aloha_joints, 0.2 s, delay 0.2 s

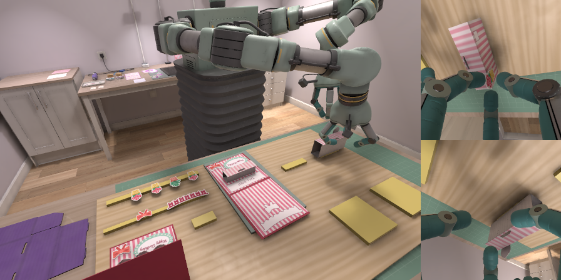R joints 90 0 -102 58 -92 77 30, 572 108 110, -4 32 -95, -100 -4 3, 49, tips 0 -32 135, 28 16 135, -29 16 135. L joints 106 40 -115 123 -124 80 -108, 463 167 139, 23 -4 -97, -96 -16 -22, 16, tips 0 16 147, 14 -8 146, -14 -8 147. Torso joints 383. Base. Camera 850 -472 459, -76 37 -53, 47 88 -6
[1.857, 0.690, -2.006, 2.155, -2.166, 1.396, -1.889, 0.11, 0.000, 0.016, 0.147, 0.014, -0.008, 0.146, -0.014, -0.008, 0.147, 1.576, -0.004, -1.787, 1.015, -1.603, 1.346, 0.527, 0.34, 0.000, -0.032, 0.135, 0.028, 0.016, 0.135, -0.029, 0.016, 0.135, 0.383, 0.000, 0.000, 0.000]

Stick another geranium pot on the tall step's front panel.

[1.655, 0.692, -1.738, 1.976, -1.799, 1.331, -1.519, 0.12, 0.000, 0.017, 0.147, 0.014, -0.008, 0.146, -0.014, -0.008, 0.147, 1.655, 0.338, -1.841, 1.487, -1.704, 1.295, 0.928, 0.31, 0.000, -0.030, 0.134, 0.024, 0.014, 0.132, -0.024, 0.014, 0.132, 0.383, 0.000, 0.000, 0.000]
